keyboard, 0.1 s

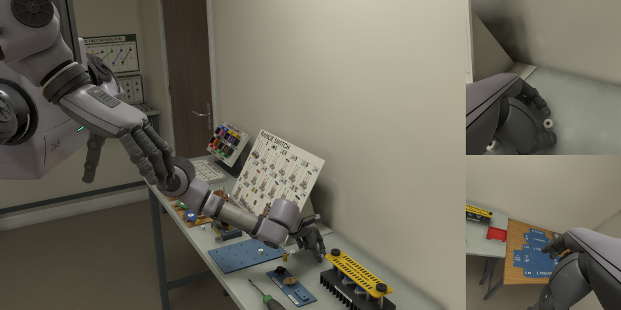R -163 237 599, 0 100 0, 99 0 -11, 96, tips 15 -12 123, 26 105 124, 5 106 125, -16 106 122, -40 102 103. L 232 744 1167, 38 91 -16, -27 -5 -96, 13, tips 15 -27 124, 22 -66 125, 5 -43 74, -11 -40 66, -27 -38 59. Base. Camera 752, -1 33 94, 100 4 0

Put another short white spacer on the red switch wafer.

L> x7
